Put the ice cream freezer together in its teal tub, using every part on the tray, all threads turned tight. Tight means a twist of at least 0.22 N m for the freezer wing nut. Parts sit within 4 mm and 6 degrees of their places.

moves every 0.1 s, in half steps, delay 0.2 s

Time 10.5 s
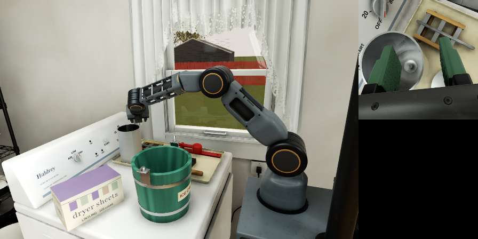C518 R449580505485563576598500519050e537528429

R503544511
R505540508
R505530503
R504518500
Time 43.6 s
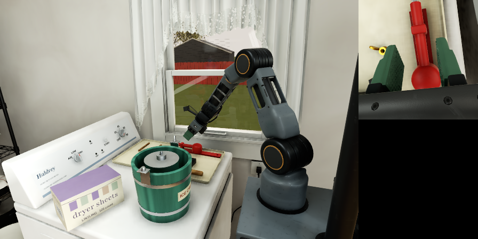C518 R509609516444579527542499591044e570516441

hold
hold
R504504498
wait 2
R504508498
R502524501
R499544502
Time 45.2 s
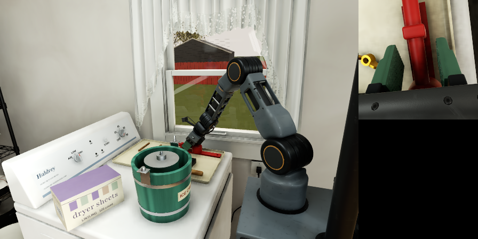C518 R507624517444579527542499591044e565522449

R505504496500498500460
R505504496500498500460
R504504498499500502460
hold
R505504496500500500500
R505502496500500500466
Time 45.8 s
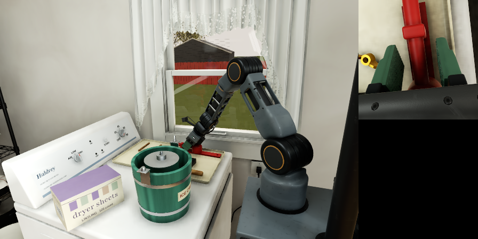C518 R507624517444578526542500591038e565522450

hold
hold
hold
hold
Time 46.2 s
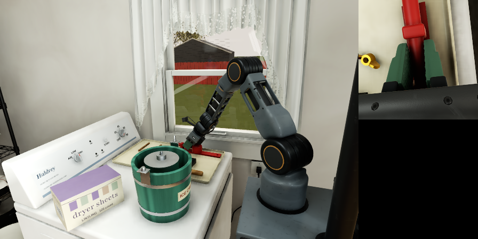C518 R507624517444578526542500591018e565522449

R504494498
R502478497
R502452489501496498500
R499428476501492498500
R492408455501484498500
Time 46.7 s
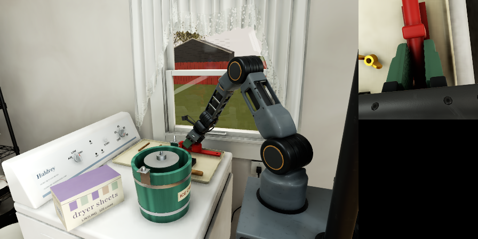C518 R506617516444579526540499591017e566520447

R483400433502474497500
R475400414501466494500
R472408405501460494500
R471414399501458494500
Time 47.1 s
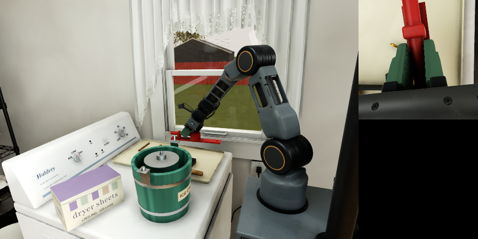C518 R501596502442580515522497598017e572511432

R470418392501456494500
R469424387501454494500
R470430385499452494500
R469436382499450494500
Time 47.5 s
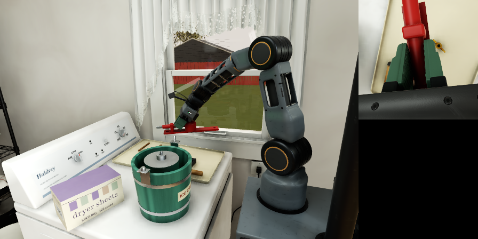C518 R495581482443582500493495600017e577506418

R470442378500450496500
R471446376499450497500
R471452372498448499500
R475460369497448501500
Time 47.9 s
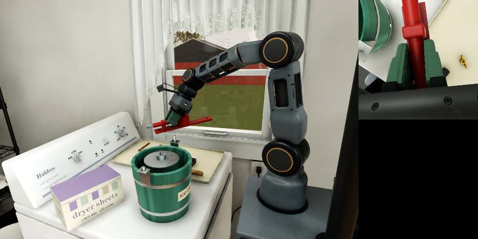C518 R487569456450584481458496591017e581505410

R475468365494448501500
R479478362493448503500
R482490362493448503500
R484500370493452503500
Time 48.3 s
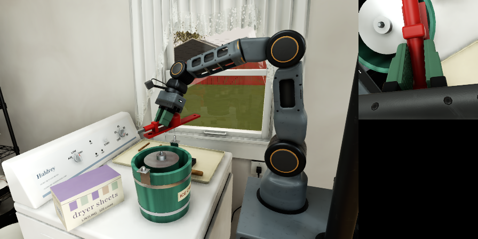C518 R481563428460583461428498569017e581505408

R489508385493458503500
R495516410493468503500
R499520441494478501500
R501518468497488501500
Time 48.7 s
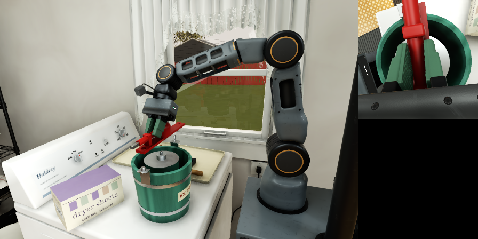C518 R477565404472580447411499545017e577505407

hold
R505500496
hold
hold
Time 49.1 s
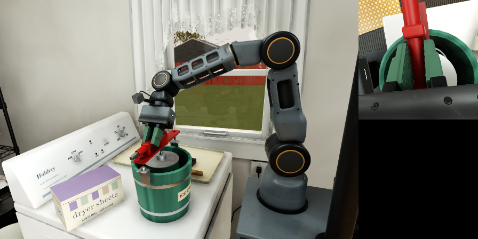C518 R477568400475579444408499540017e576506408

hold
hold
R506494499
hold
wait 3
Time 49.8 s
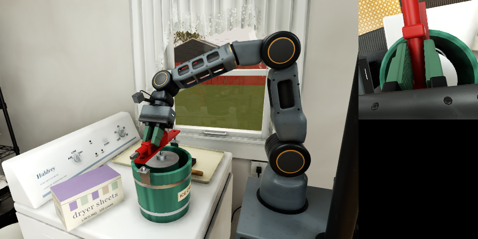C518 R477567400475579444408499540017e576506407

R504502500
R504508500
R504510500
R504510500
R504508500
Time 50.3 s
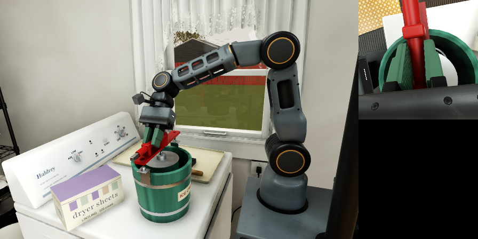C518 R477569400475579444408499540017e575506408

R504508500501500498500
R506510499
R506510499
R506508499
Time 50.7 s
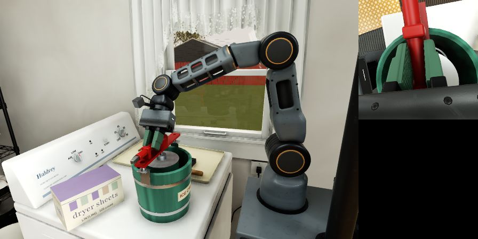C518 R477571401475579444408500540017e574506408

R504508500
R504508500
R504508500
R506510499
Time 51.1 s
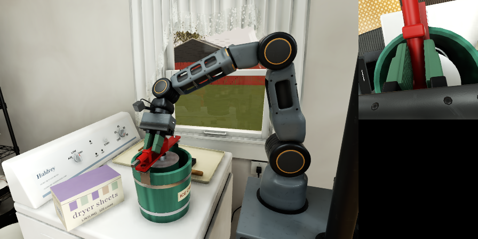C518 R477574401475579444408500540017e573506408

R506510499
hold
R504500500
hold
hold
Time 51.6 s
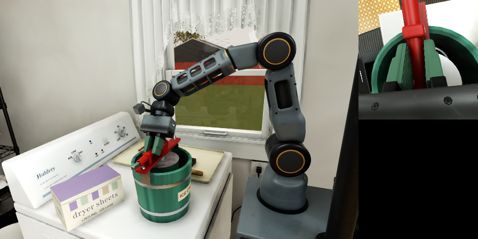C518 R477575401475579444408499540017e573506408

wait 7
R504502500500500500518
hold
hold
hold
hold
hold
R504500498
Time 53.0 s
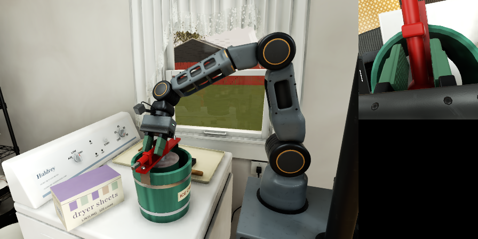C518 R477575401475579444408500540035e573506408

R506488501
R507472507
R512452519500502500500
R516438531499506502500
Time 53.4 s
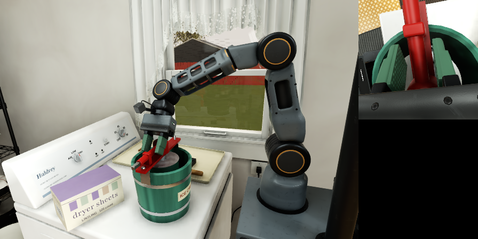C518 R478573402475579444408500540035e574506408

R518438544496508502500
R518452554496510502500
R519476568496514502500
R523494585496516502500
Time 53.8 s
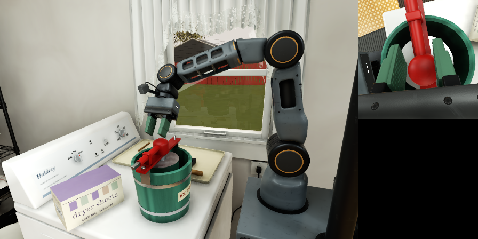C518 R481560411471578444411499545035e579505408

R527514601496518502500
R528532611499520502500
R527546613499520502500
R527556613499520502500
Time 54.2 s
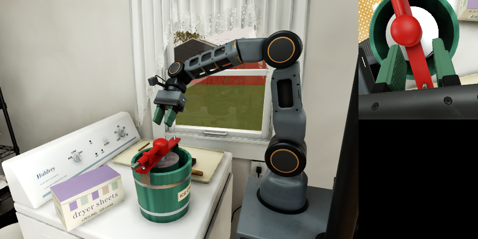C518 R486562432462576447418499557035e579505410

R526564610499518502500
R524568606501518503500
R523572604501518503500
R522578601499518502500
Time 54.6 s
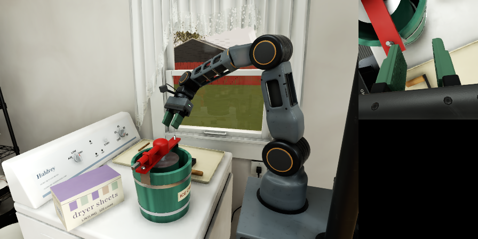C518 R491575456454574452426498568035e573507420

R522582598499518502500
R519584594501516503500
R519588592501514503500
R518592589499514502500
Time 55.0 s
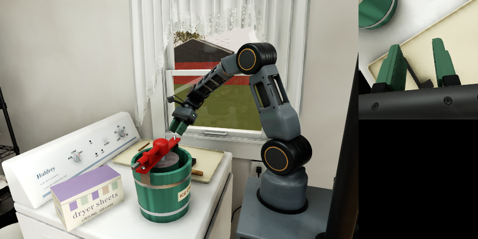C518 R495591478447573457436498576035e567513435

R515588578497512501500
R512582564497510501500
R508566540499506502500
R503550518499504502500
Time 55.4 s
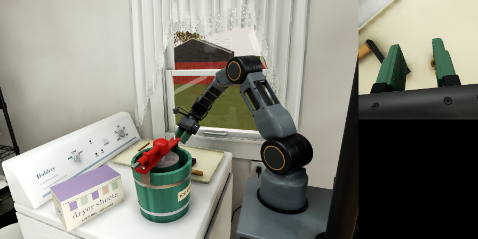C518 R498611496442571460443499582035e563524451

R501528506
R502512501
hold
hold
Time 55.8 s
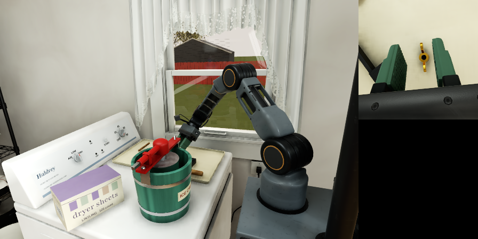C518 R498616498441571461444499583035e562528455

hold
hold
R500518496
R496534495
R494542494500498500500
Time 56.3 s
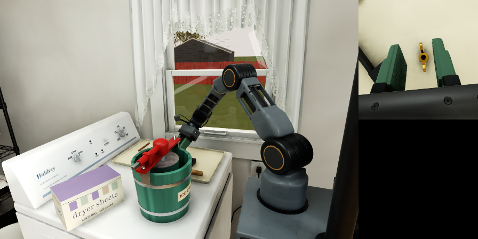C518 R497618498441571461444499583035e562529455

R494542494
R497536493
R499526494
hold
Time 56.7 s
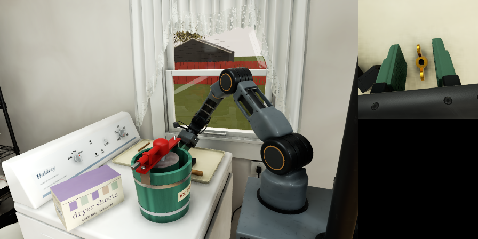C518 R496626497442571460443499582035e559533458

hold
hold
R503502499500500500464
hold
hold
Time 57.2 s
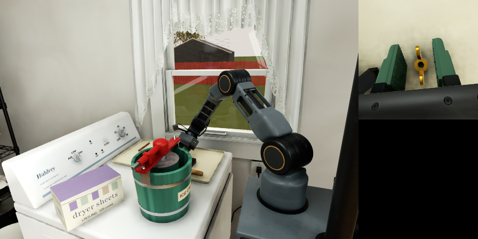C518 R495627497442571460443499582035e558534459

R504500498
hold
hold
R504492498
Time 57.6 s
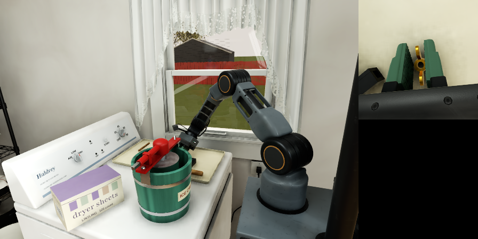C518 R495627497442571460443499582016e558534459

R504476498
R503454495
R503430488500498500500
R502410473500494500500
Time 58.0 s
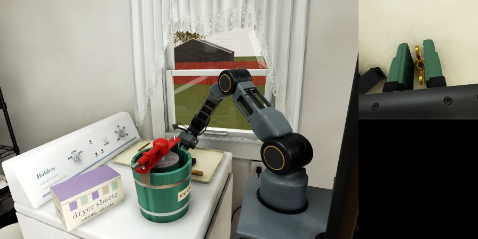C518 R495622497442571460443499582016e560531457

R500394458500490500500
R501390442500488500500
R499392429500486500500
R498402419500484500500
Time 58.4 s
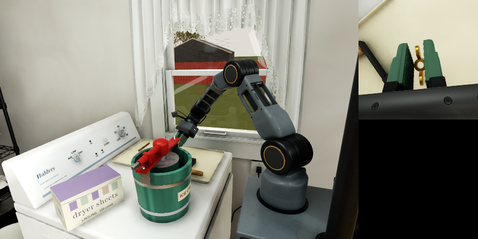C518 R495603490444571458439499579016e564519444

R498408409497480501500
R499414403497480501500
R498422397499480502500
R497432390499478502500
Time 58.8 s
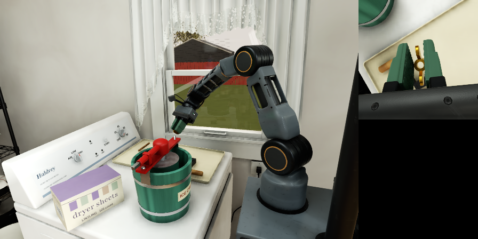C518 R494582472450571451430499571016e570510428

R497446387498478499500
R500464394498478499500
R502484409499482502500
R502504433499486502500
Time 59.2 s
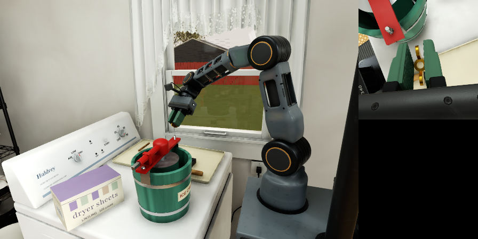C518 R493568447459571444419499558016e576506415

R503518457
R502520478500496500500
hold
hold
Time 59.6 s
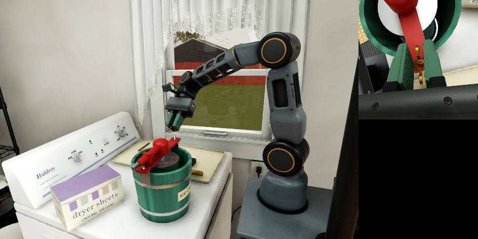C518 R492570436462571441415499553016e578505412

hold
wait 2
R503506499
R504510500
R504512500
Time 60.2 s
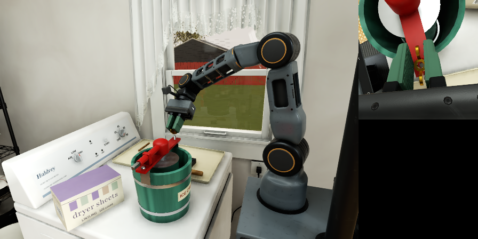C518 R492571436462571441415499553016e578506412

R506512499
R504512498500498500500
R503512499
R503512499
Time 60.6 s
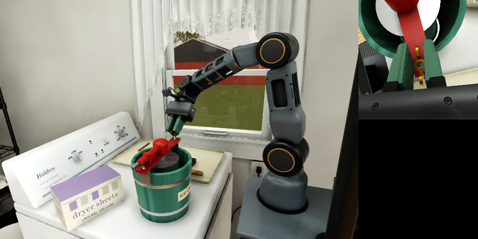C518 R492573436463571441415499552016e577506413

R504512498
R504508498
hold
hold
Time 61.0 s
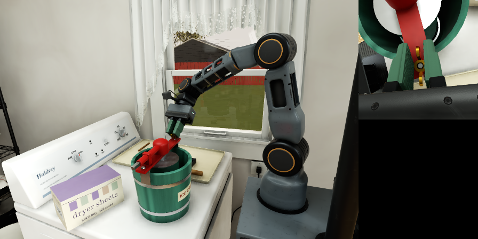C518 R492575436463571440414499552016e576506414

R504502498
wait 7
R503504499500516500510
R499506502499536502500
R498506503500560500500
R497506505500578500500
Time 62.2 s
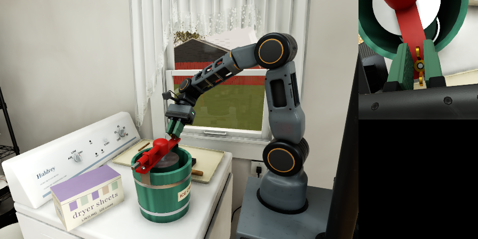C518 R492575436458571443419499558016e579505411

R497502508500592500500
R501498510500594500492
R503498511500582500500
R503500507502562501500
